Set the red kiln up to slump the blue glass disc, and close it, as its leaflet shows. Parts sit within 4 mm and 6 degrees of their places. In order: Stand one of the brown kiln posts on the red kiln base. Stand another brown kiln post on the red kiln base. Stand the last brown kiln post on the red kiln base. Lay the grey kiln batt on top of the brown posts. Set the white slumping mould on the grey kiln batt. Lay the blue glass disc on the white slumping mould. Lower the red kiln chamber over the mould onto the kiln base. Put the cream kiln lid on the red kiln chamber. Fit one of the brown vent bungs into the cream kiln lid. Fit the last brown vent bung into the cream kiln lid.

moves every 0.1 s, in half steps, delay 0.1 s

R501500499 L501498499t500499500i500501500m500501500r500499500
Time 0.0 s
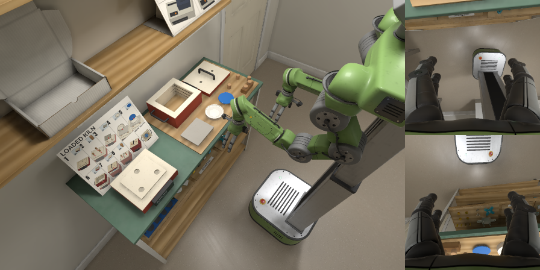C556 R595755458500600500434500425126t518426647i518574647m482574647r482426647e668709443 L530755415500600500566500575126t518574647i518426647m482426647r482574647e591711373

R489498503t500506500i500494500m500494500r500506500 L490498507t500494500i500506500m500506500r500494500
R469498506t500512500i500489500m500489500r500511500 L473498519t500488500i500512500m500512500r500488500
R459498516t500511500i500489500m500489500r500511500 L468498530501502501500t500489500i500511500m500511500r500489500
R461496526501500501500t500509499i500490499m500490499r500510499 L474498539501506501500t500491500i500511500m500511500r500489500
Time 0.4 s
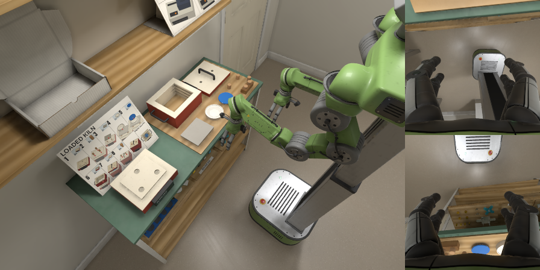C556 R590755459500600500434500425110t518437647i518563647m482563647r482437647e663709444 L525755418500600500567500575109t518563647i518437647m482437647r482563647e587710376

R472492543501502504500t500506500i500489500m500489500r500511500 L492496548501512504500t500494500i500511500m500511500r500489500
R486486561503502506500t500505500i500489500m500489500r500511500 L514492558503520506500t500495500i500511500m500511500r500489500
R499480582504504507500t500505500i500488500m500488500r500512500 L532490562503530506500t500495500i500511500m500511500r500489500
R509476597506504506500t500507500i500489500m500489500r500511500 L541486562503536506500t500493500i500511500m500511500r500489500
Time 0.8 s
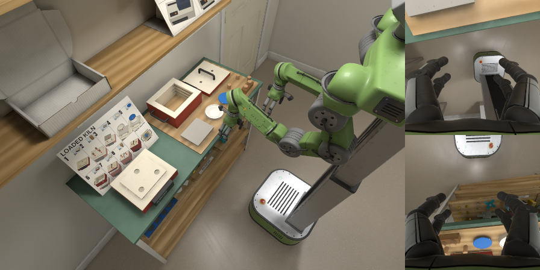C556 R585752472497600501433499426089t518445647i518550647m482550647r482450647e657709446 L526754430497600501576501564089t518555647i518450647m482450647r482550647e584710380

R517472606506506506500t500508500i500489500m500489500r500511500 L542486560503538503500t500492500i500511500m500511500r500489500
R524468604507508504500t500508500i500488500m500488500r500512500 L541488556501540501500t500492500i500512500m500512500r500489500e499504516
R532464603507508504500t500509500i500495500m500495500r500505500 L539490549500540503500t500491500i500512500m500512500r500488500e500504517
R540460600507510504500t500509500i500495500m500495500r500505500 L540488545499540501500t500491500i500512500m500512500r500488500e502502516
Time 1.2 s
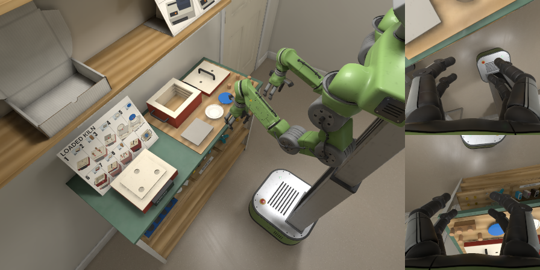C556 R589746494494600505429499429066t518455647i518537647m482537647r482463647e653709450 L534752442495600503591503540065t518545647i518464647m482464647r482536647e585711383

R548458597507510504500t500509500i500497500m500497500r500503500 L539486540499540501500t500492500i500505500m500505500r500494500e500496517
R555458592507510504500t500502499i500494499m500494499r500506499 L539490538499540501500t500489500i500506500m500506500r500494500e500496517
R560458588507510504500t500511498i500480496m500480496r500520496 L539490538496540501500t500488500e500496520
R562458585507512504500t500504500i500499500m500499500r500501500 L539490535496540501500t500496499i500508498m500508498r500492498e502498521
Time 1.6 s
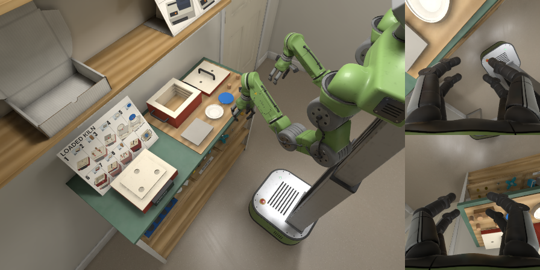C556 R600738514491599509425499434049t518464646i518529646m482529646r482471646e651706455 L542749451494600502599505512043t518532647i518472647m482472647r482528647e585710387

R567456584506512506500t500509500i500492499m500492499r500508499e503474525 L537490536496540501500t500489497i500520494m500520494r500480494e500502523
R571456579506510506500t500498501i500509502m500509502r500491502e506468525 L536490532496538501500t500498500i500502500m500502500r500498500e502496521
R575456575507510507500i500507501m500507501r500493501 L536490532497538503500t500491498i500507498m500507498r500493498
R576456571510510507500 L536492529497540503500t500502501i500490503m500490503r500510503
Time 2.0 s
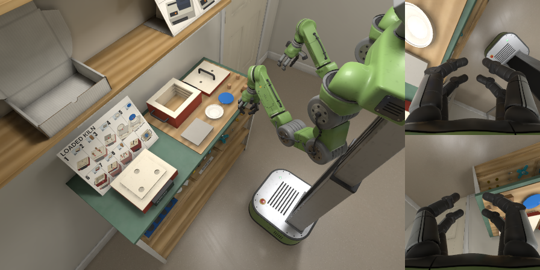C556 R614729532487598513420497440047t518467646i518530647m482530647r482470647e652701461 L550747458493600500598507484027t518525646i518482645m482482645r482518645e585709391

R580456566510512507500 L536490529494540503500t500502501i500492502m500492502r500508502
R583456564510510507500 L536488529494538503500
R587458559511508505500 L536490529496538504500
R591460552513508504500 L534492528496540504500
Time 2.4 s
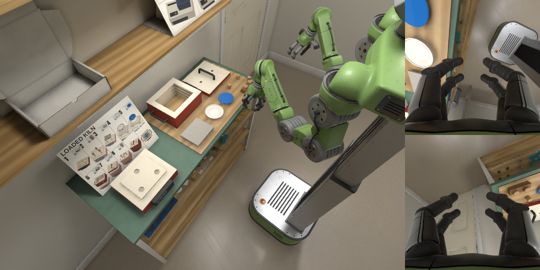C556 R631721546483596520416496446052t518466647i518534647m482534647r482467647e655698468 L557746465490599499589508456036t518526647i518474647m482474647r482526647e586708396

R590466539513508504500 L533490526496540504500
R585470527514506503500 L533490523496538504500
R572478511513502501500 L534490525496538504500
R555486498511502500500 L534490525496540504500
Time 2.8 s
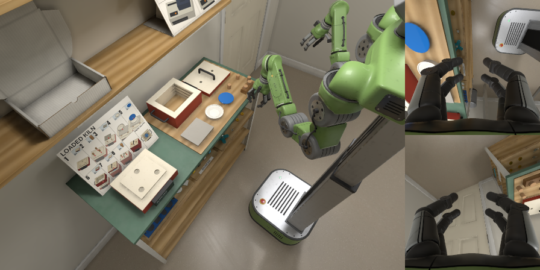C556 R648715553481594529414498448052t518466647i518534647m482534647r482466647e660698470 L564744471486599499573509432036t518526647i518474647m482474647r482526647e588707400

R534492494 L533490523497540506500
R514496494 L533490523497540506500
L533492523497538506500
L534492525497538506500
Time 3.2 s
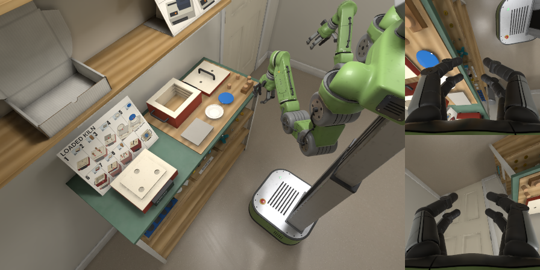C556 R653714553481593532414500449052t518466647i518534647m482534647r482466647e661698469 L571742476482598500550510414036t518526647i518474647m482474647r482526647e591707404

R500498497501500501500 L534492525497540506500
L536490523497540506500
L534490522497538506500
L534490522499538507500
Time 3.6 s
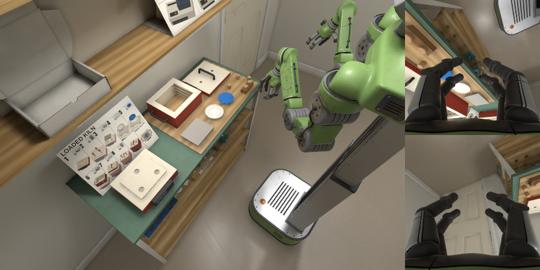C556 R653714553481593532414500449052t518466647i518534647m482534647r482466647e662699469 L578741482478597504524509403036t518526647i518474647m482474647r482526647e594708408

L534490525499540507500
L536490523499540507500
L536490523500538506500
L536490523500538506500
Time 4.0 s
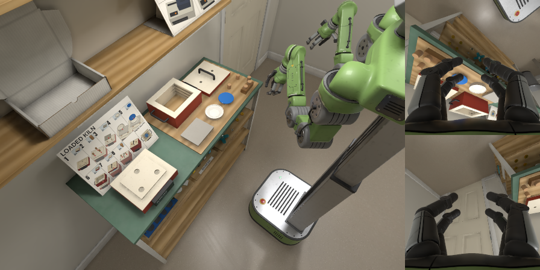C556 R653714553481593532414500449052t518466647i518534647m482534647r482466647e662699469 L586739489475596510491508401036t518526647i518474647m482474647r482526647e597708411

L536490523500540506500
L536490523500540506500
L537490525500540506500
L537490525500540506500
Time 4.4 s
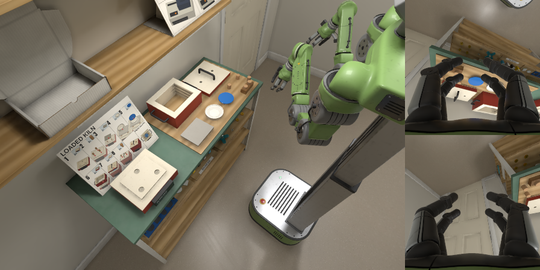C556 R653714553481593532414500449052t518466647i518534647m482534647r482466647e661699469 L592737494474595516466507406036t518526647i518474647m482474647r482526647e600709414

L539490526502540507500
L539490526503538506500
L541488526501538504500
L540490525501540504500
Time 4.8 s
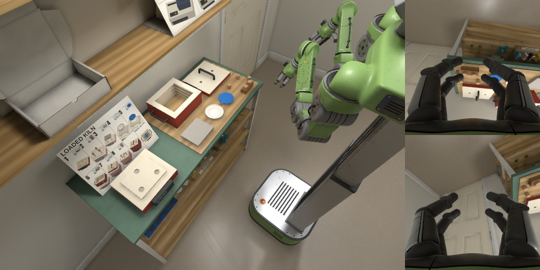C556 R653714553481593532414500449052t518466647i518534647m482534647r482466647e661699469 L601735501476594523441505419036t518526647i518474647m482474647r482526647e603708417

L541490526501540504500
L544488529503540506500
L547488529503540503500
L549488530503540503500
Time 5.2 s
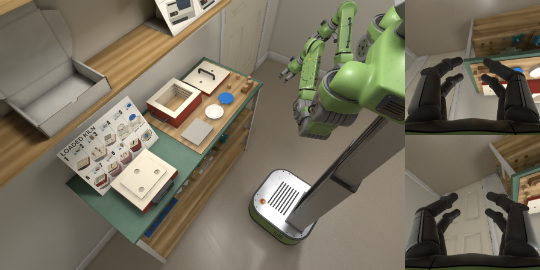C556 R653714553481593532414500449052t518466647i518534647m482534647r482466647e661699469 L610733507480593530420503440036t518526647i518474647m482474647r482526647e606707420

L552486533503540503500
L556486534501540504500
L557486533501538501500
L556486532501534501500
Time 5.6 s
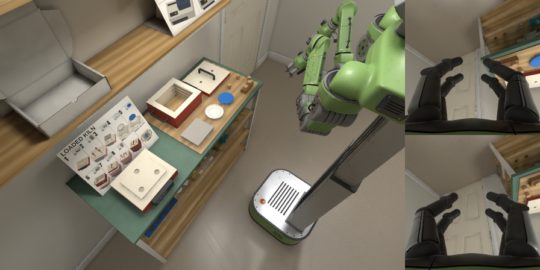C556 R653714553481593532414500449052t518466647i518534647m482534647r482466647e661699469 L623730516489593536405501468036t518526647i518474647m482474647r482526647e610704425

L551488525501528501500
L546488516499520501500
L530492507499512501500
L514494500
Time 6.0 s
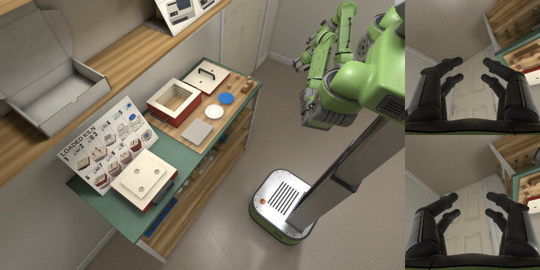C556 R653714553481593532414500449052t518466647i518534647m482534647r482466647e661699468 L631729520492593536402499480036t518526647i518474647m482474647r482526647e614699429

hold
L499498496501500499500
hold
hold
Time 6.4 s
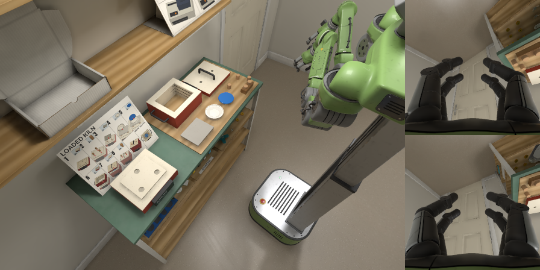C556 R653714553481593532414500449052t518466647i518534647m482534647r482466647e661699468 L631729520492593537402500480036t518526647i518474647m482474647r482526647e614699429

hold
R501496496 L501498496
hold
L500498494
hold
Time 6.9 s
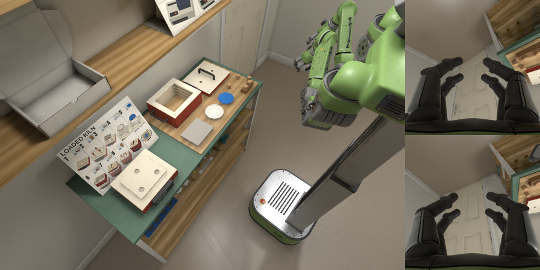C556 R653714553481593532414500449052t518466647i518534647m482534647r482466647e661698468 L631729520492593537402500480036t518526647i518474647m482474647r482526647e614700428

hold
R499500496
R500510497e500510503 L500508497e500508503
R501526496e500528503 L500526497e500526503
R501542496e500542503 L500544497e501540501
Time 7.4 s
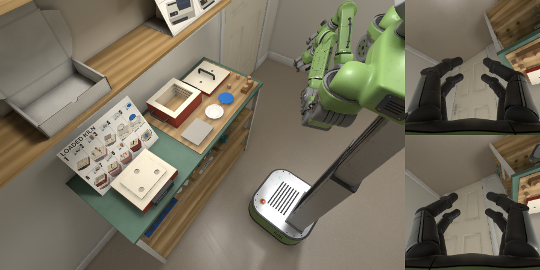C556 R653715553481593532414500449052t518466647i518534647m482534647r482466647e661701468 L631730520492593537402500480036t518526647i518474647m482474647r482526647e614702428

R500550497e500548500 L500552497e500546500
R500550497e500548500 L500550497e500546500
R501546496e500548503 L500546497e501544501
R501536496e501540504 L501534496e501540504
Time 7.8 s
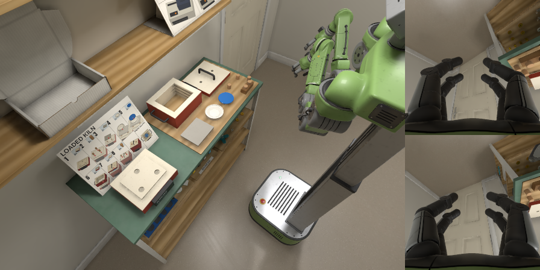C556 R653726553481593532414500449052t518466647i518534647m482534647r482466647e661711468 L631741520492593537402500480036t518526647i518474647m482474647r482526647e613712428

R500520497e500526506 L501520496e501528504
Le501512504
hold
hold
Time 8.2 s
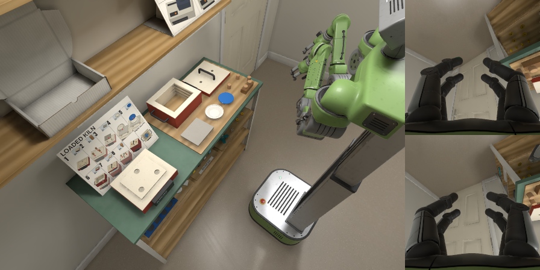C556 R653730553481593532414500449052t518466647i518534647m482534647r482466647e661715468 L631745520492593537402500480036t518526647i518474647m482474647r482526647e614716428

hold
hold
B503501501
L500498497 B511502503
B523504506
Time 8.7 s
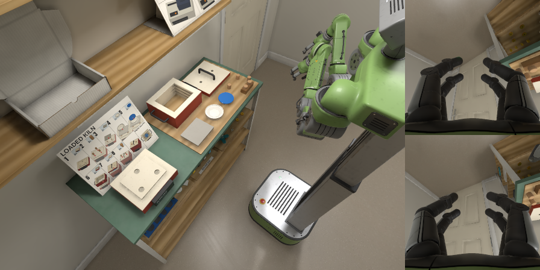C556 R651730554480592533414500449052t518466647i518534647m482534647r482466647e660715469 L629744520492593537402499480036t518526647i518474647m482474647r482526647e612716429

B534506509
B543508512
R487502504 B549509515
B553510516
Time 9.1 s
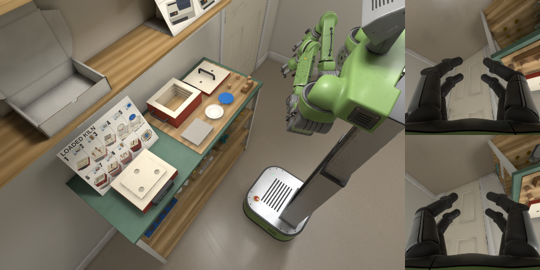C556 R631730562479593532416500446052t518466647i518534647m482534647r482466647e643715479 L611745529491593536403500476036t518526647i518474647m482474647r482526647e596716437

B554510515
B554510515
B549509514
B543508512
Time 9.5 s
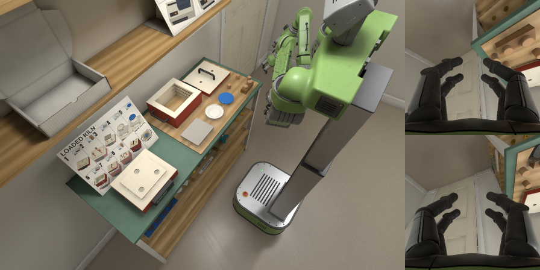C556 R604730573478593531418500442052t518466647i518534647m482534647r482466647e620715490 L585745539490593536404500472036t518526647i518474647m482474647r482526647e575716446

B534506510
B525504507
B513502504
hold
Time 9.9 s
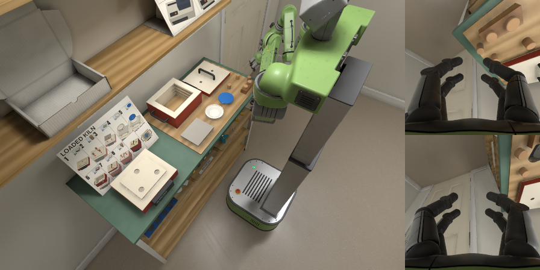C556 R590730578478593530420500441052t518466647i518534647m482534647r482466647e608715495 L572745543489593536404500470036t518526647i518474647m482474647r482526647e565716450

hold
hold
hold
hold
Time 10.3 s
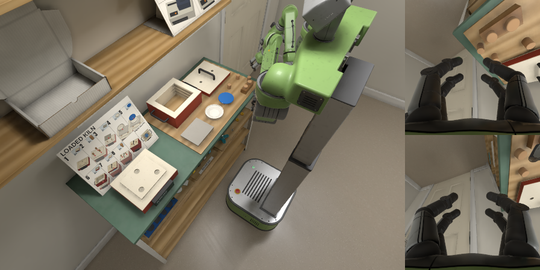C556 R592730578477592530420500441052t518466647i518534647m482534647r482466647e608715495 L574745543488593536405500470036t518526647i518474647m482474647r482526647e565716450

hold
hold
hold
hold
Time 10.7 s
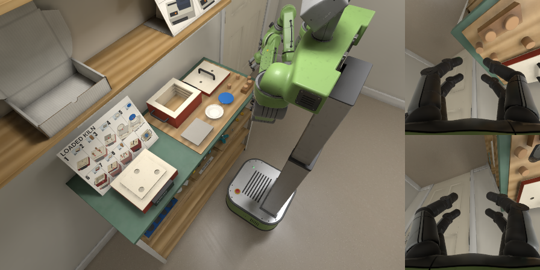C556 R590730578478593530420500441052t518466647i518534647m482534647r482466647e608715495 L572745543489593536405500470036t518526647i518474647m482474647r482526647e565716450

hold
R500498497 L500498497
hold
hold
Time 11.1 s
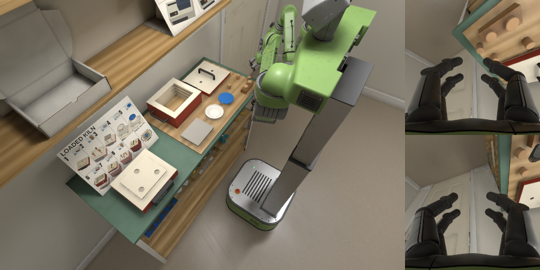C556 R591730578477593530420500441052t518466647i518534647m482534647r482466647e608715495 L573745543489593536405500470036t518526647i518474647m482474647r482526647e565716451

hold
hold
hold
hold
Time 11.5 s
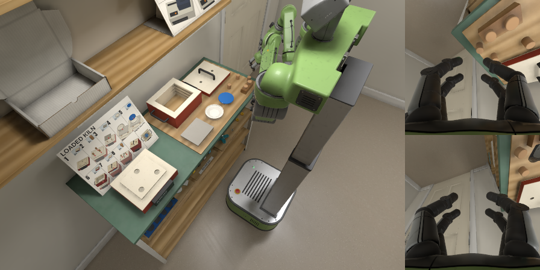C556 R591730578477593530420500441052t518466647i518534647m482534647r482466647e608715495 L573745543489593536405500470036t518526647i518474647m482474647r482526647e565716451

L494512503500506500500
L487526510500512500500
L483536514499520499500
L482538516499526499500
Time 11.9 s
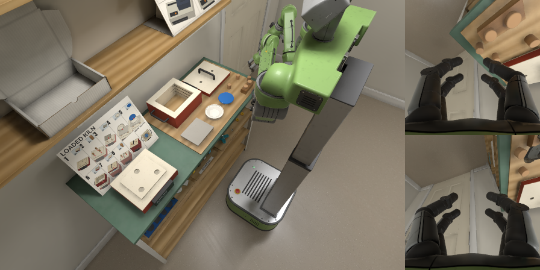C556 R591730578477593530420500441052t518466647i518534647m482534647r482466647e608715495 L571750545492593536402500478036t518526647i518474647m482474647r482526647e563717451

L482538516499528499500
L485538516499530499500
L485536513499528501500
L486532512500522500500
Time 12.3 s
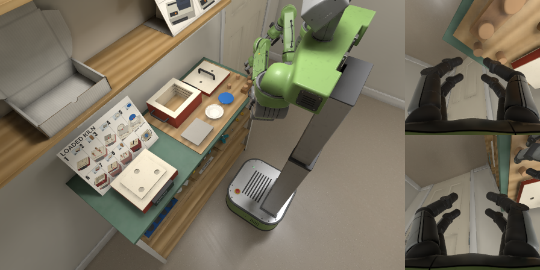C556 R591730578477593530420500441052t518466647i518534647m482534647r482466647e608715495 L567758549499594535400500499036t518526647i518474647m482474647r482526647e559717452

L487526510500518500500
L492522509500514500500
L493516507500508500500
L494512503500504500500
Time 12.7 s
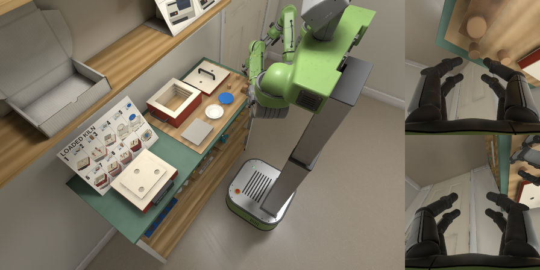C556 R591730578477593530420500441052t518466647i518534647m482534647r482466647e608715495 L565764552503594534400500509036t518526647i518474647m482474647r482526647e557716454

hold
hold
hold
hold
hold
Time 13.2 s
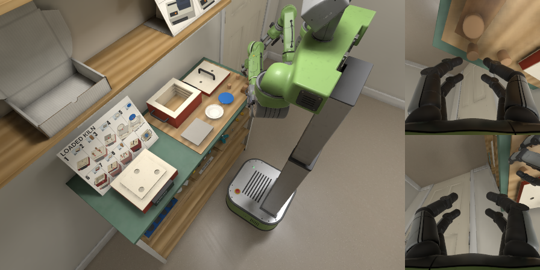C556 R591730578477593530420500441052t518466647i518534647m482534647r482466647e608715495 L565764552503594534400500510036t518526647i518474647m482474647r482526647e557716454

hold
L501514499
L501528499
L501532499
L500524500
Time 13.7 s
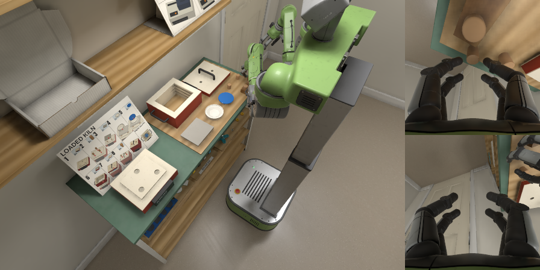C556 R591730578477593530420500441052t518466647i518534647m482534647r482466647e608715495 L565769552503594534400500510036t518526647i518474647m482474647r482526647e557717454

L501514499
hold
hold
hold
Lt500495500i500505500m500505500r500495500
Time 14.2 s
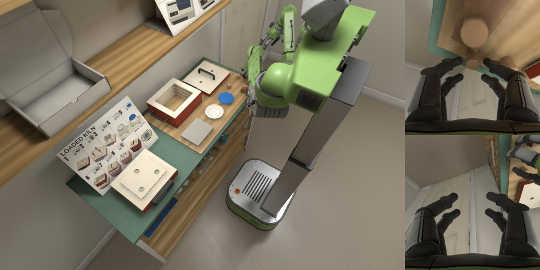C556 R591730578477593530420500441052t518466647i518534647m482534647r482466647e608715495 L565771552503594534400500510036t518526647i518474647m482474647r482526647e557717454

hold
Lt500495500i500505500m500505500r500495500
Lt500495500i500505500m500505500r500495500
Lt500497500i500502500m500502500r500498500
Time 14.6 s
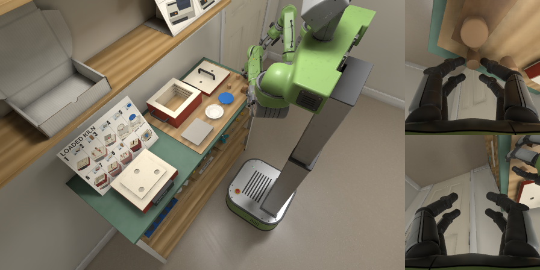C556 R591730578477593530420500441052t518466647i518534647m482534647r482466647e608715495 L565771552503594534400500510024t518520647i518480647m482480647r482520647e557717454

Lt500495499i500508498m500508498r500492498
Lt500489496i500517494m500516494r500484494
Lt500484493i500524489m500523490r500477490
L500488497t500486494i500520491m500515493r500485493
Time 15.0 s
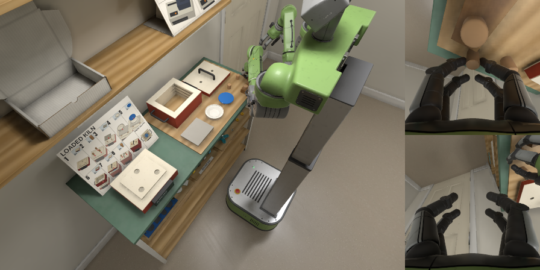C556 R591730578477593530420500441052t518466647i518534647m482534647r482466647e608715495 L565771552503594534400500510019t518518646i518483646m482494642r482506642e557717454

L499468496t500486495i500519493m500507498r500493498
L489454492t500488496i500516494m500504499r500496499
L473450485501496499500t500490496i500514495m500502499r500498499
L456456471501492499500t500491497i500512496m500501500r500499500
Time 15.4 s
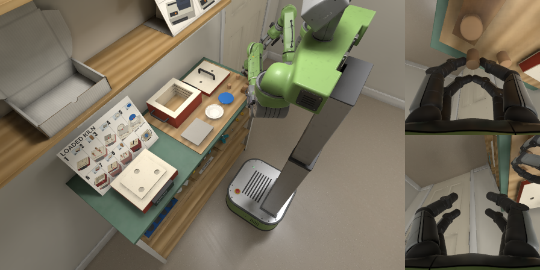C556 R591730578477593530420500441052t518466647i518534647m482534647r482466647e608715495 L563763551503594535400500509019t518518646i518482646m482494643r482506643e556717453

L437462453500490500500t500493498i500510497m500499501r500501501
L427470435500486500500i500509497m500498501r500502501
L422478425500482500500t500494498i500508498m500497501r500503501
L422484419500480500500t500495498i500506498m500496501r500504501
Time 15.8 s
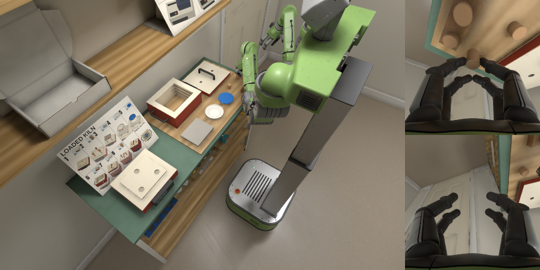C556 R591730578477593530420500441052t518466647i518534647m482534647r482466647e608715495 L548757540500593536400501499020t518518647i518482647m482492644r482508644e550724444

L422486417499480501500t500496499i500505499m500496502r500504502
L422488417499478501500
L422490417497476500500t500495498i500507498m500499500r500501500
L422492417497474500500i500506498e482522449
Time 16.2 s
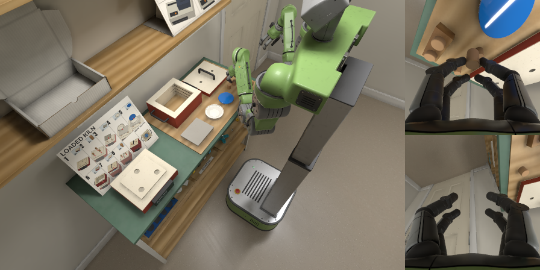C556 R591730578477593530420500441052t518466647i518534647m482534647r482466647e608715495 L532754523494593536401500484021t518518647i518481647m482488645r482512645e546729432

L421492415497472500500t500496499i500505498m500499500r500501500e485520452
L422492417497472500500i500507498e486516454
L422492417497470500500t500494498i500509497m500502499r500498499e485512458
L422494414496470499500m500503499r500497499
